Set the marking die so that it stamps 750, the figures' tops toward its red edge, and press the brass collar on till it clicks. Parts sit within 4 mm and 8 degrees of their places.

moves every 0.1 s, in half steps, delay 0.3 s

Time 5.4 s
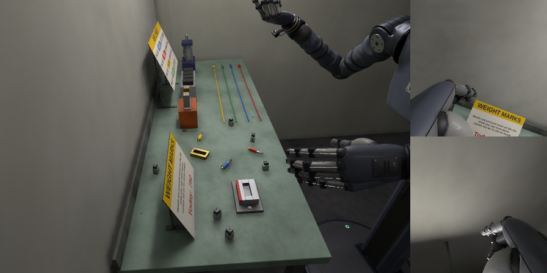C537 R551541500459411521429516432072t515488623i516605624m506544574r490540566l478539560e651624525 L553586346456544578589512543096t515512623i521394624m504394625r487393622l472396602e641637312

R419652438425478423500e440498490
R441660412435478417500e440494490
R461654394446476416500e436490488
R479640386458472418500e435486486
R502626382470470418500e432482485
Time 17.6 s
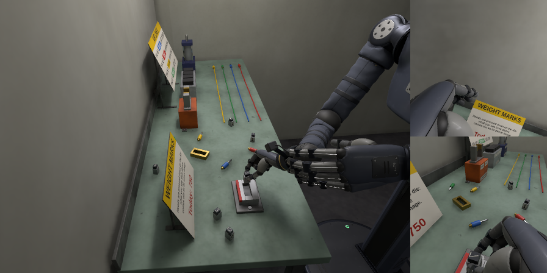C537 R533661403443582494489499599005t516533624i516561625m507545563r490543556l478542551e608639444 L553586346456544578589512543096t515512623i521394624m504394625r487393622l472396602e640637312

R501500502500500500500
hold
hold
R500502500
R500508500e493498508
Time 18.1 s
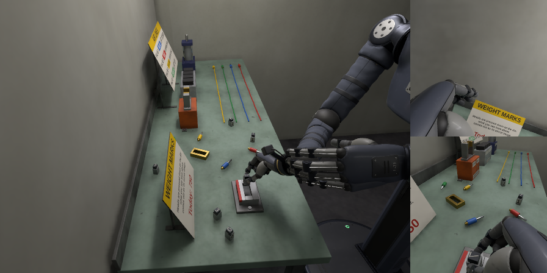C537 R533663402443582498496500600005t516533624i516561625m507545563r490543556l478542551e606638442 L553586346456544578589512543096t515512623i521394624m504394625r487393622l472396602e640637312

R500512500e491496512
R500516500e492496509
R502516499500498500500e495498507
R500514500t500510497i501491498e495498507
R501512502e495498507
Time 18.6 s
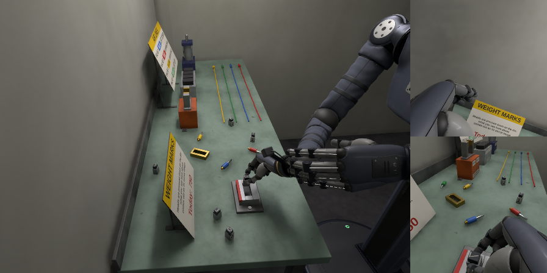C537 R533665403443582498496500600005t516533624i516561625m507545563r490543556l478542551e605637443 L553586346456544578589512543096t515512623i521394624m504394625r487393622l472396602e640637312

R501512502e493498508
R500510504
R500508504
hold
R499504503
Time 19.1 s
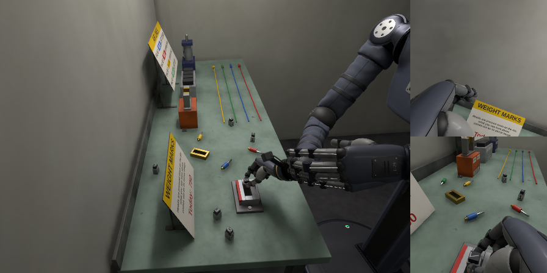C537 R533669403443582498495500600005t515533624i515561625m507545563r490543556l478542551e604637445 L553586346456544578589512543096t515512623i521394624m504394625r487393622l472396602e640637312

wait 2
Rt501507498i501493498
R499502503t500503499i500498499
Rt500499500i500501500
R499498503t500498500i500502500
R502478508500498500500t500497500i500504500
R504454519499494503500t500496500i500505500
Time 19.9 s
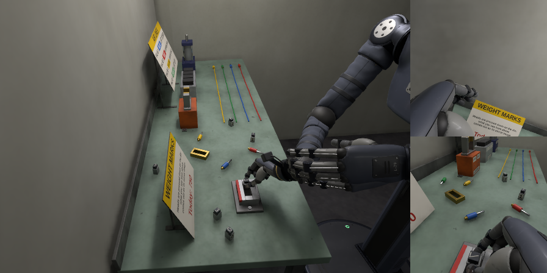C537 R533670403443582497495500600006t515532624i515561625m507545563r490543556l478542551e604637446 L553586346456544578589512543096t515512623i521394624m504394625r487393622l472396602e640637312

R510448550499484503500t500489500i500512500m500498503r500500503l500498503
R516454581499472503500t500488500i500512500m500498507r500499504l500499503e505512619
R520458601499466503500t500491500m500498508r500498507l501498506e511506645
R520462597499466503500m500500506l501499503e520496641
R513476559499478503500m500501505r500501503
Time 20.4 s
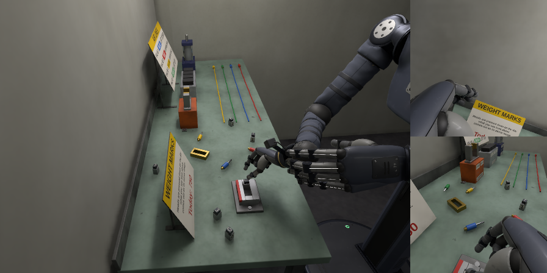C537 R535661410442581492487500599019t515523624i515571625m507544564r490542558l478541552e603638453 L553586345456544579589512543096t515512623i521394624m504394625r487393622l472396602e640637312

R505490518501492502500r500500502l500500502
Rr500500502
hold
Rr500499501l500500502
Rr500499501
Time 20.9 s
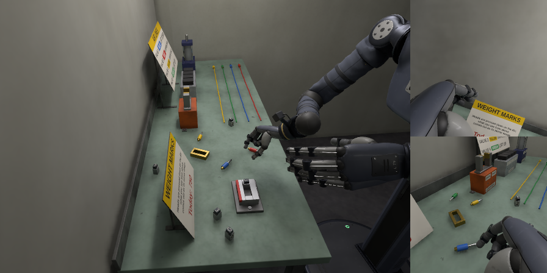C537 R538654426443580480467500595028t515517624i515577625m507543574r490541564l478540557e606638480 L553586346456544578589513543096t515512623i521394624m504394625r487393622l472396602e640637312

R502500503
R501500502l501499501
hold
hold
hold
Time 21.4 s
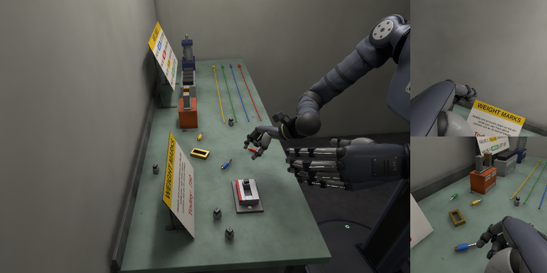C537 R538654426443580481468500595028t515517624i515577625m507544574r490540566l478540559e606638480 L553586346456544578589512543096t515512623i521394624m504394625r487393622l472396602e640637312

R501500502
B500500495
B500500482
R499500503 B500500463
L498500505 B500500447
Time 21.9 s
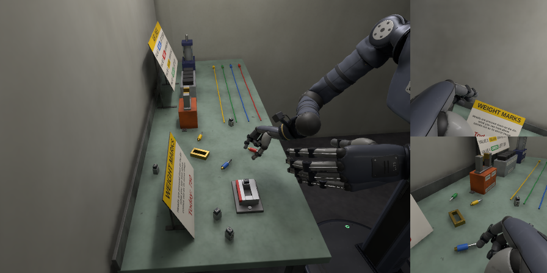C537 R538654426443580481468500595028t515517624i515577625m507544574r490540566l479539560e606638480 L553586346456544578589512543096t515512623i521394624m504394625r487393622l472396602e640637312

B500500439
R500500504 B500500439
B500500446
B500500459
B500500478
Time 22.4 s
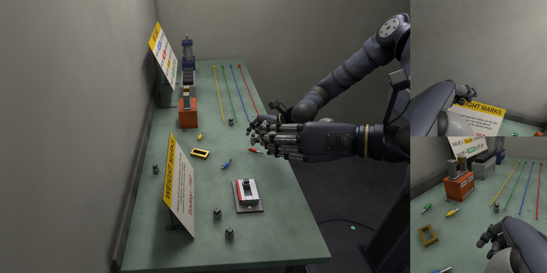C537 R542655449441580490484500599028t515517624i515577625m507544574r490540566l479539560e617638490 L544586368470544585595512528096t515512623i521394624m504394625r487393622l472396602e627637318

R500500496 B505500494
R499500494 L500500496 B518500501
B534500501
B546500501
B551500501
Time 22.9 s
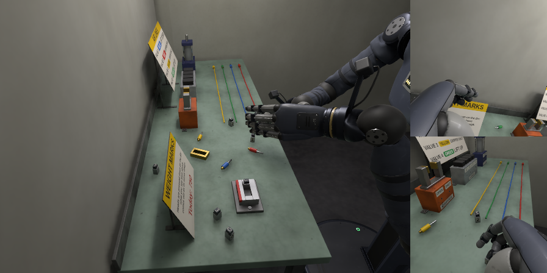C537 R547654462440580496494500600028t515517624i515577625m507544574r490540566l479539560e627638497 L540586382478544587598513518096t515512623i521394624m504394625r487393622l472396602e615637326

B550500501
B541500500
B527500500
B511500502
B501500509
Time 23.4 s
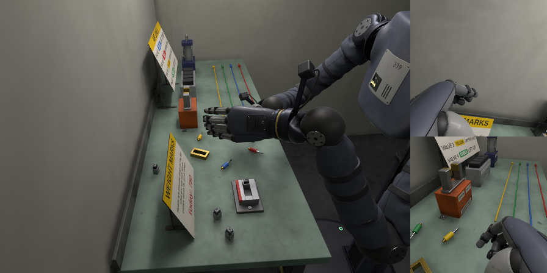C537 R520655464441580496494500600028t515517624i515577625m507544574r490540566l479539560e604638498 L514587383478544587598512518096t515512623i521394624m504394625r487393622l472396602e593637327

B499500522
L505498497 B499500536
L497502495 B500500549
R495502496 B500500560
L501500497 B500500568
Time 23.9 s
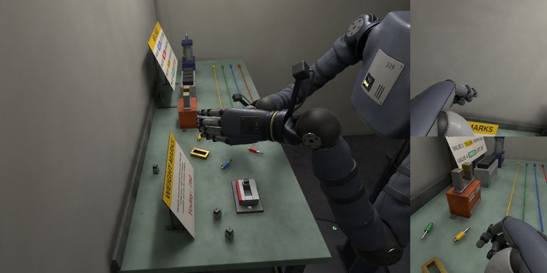C537 R515654459440580494489500599028t515517624i515577625m507544574r490540566l479539560e595638497 L513586378474544586597513522096t515512623i521394624m504394625r487393622l472396602e589637326

R503498496500498500500 L505498497 B500500573
B500500576
B500500577
B500500574
B500500568
